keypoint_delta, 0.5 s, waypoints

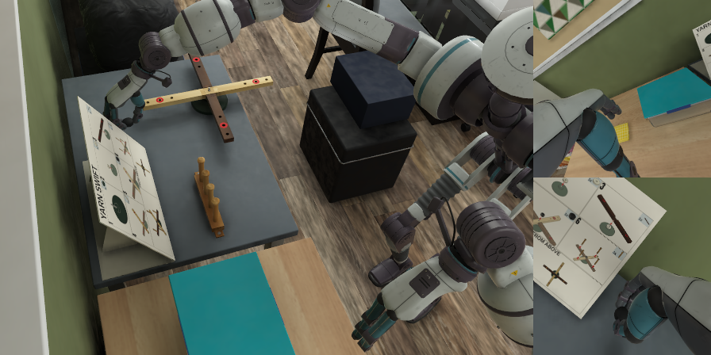R -347 1132 1090, -1 100 1, -89 0 -45, 23, tips 22 36 153, 34 77 154, 9 80 154. L 297 865 365, 0 100 1, 82 0 57, 119, tips 22 14 152, 30 -130 154, 6 -130 154. Base. Camera 1210, 6 78 62, 100 -8 0

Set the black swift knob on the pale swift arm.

R618477591477501503526501492t502521494i498490497m499489496 L500499501500501500500501500 B500500500
